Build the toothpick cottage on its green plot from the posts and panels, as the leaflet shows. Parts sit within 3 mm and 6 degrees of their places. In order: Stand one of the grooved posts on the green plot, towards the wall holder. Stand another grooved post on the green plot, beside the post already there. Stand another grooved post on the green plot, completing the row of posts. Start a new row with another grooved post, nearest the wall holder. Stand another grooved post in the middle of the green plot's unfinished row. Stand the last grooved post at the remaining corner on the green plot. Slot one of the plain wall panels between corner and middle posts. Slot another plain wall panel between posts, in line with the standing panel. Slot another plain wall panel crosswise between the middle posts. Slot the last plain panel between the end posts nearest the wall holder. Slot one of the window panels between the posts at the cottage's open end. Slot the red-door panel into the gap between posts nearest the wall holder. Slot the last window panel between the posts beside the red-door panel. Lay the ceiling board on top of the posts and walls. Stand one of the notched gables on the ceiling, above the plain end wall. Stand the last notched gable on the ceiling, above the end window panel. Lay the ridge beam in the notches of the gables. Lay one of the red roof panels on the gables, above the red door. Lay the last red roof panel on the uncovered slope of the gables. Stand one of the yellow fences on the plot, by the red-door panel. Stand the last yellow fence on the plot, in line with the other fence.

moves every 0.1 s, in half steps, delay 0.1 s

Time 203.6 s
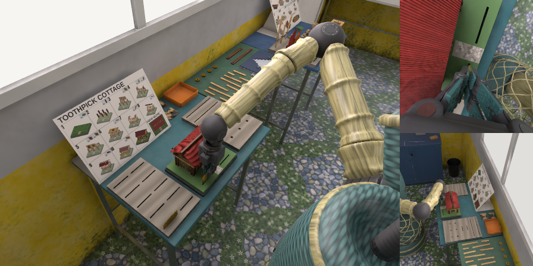C546 R513706397499600500581501441003e606603459

hold
R500506500
R500510500
R500512500
R500510500
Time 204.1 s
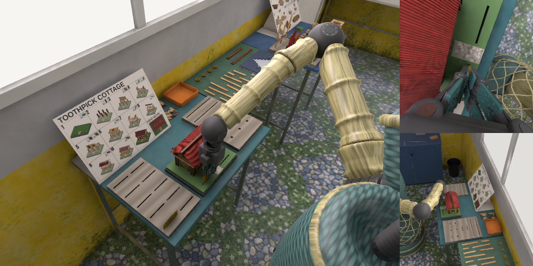C546 R514707397499600500581501441003e606603459

R500510500
R500510500
R500510500
R499510497
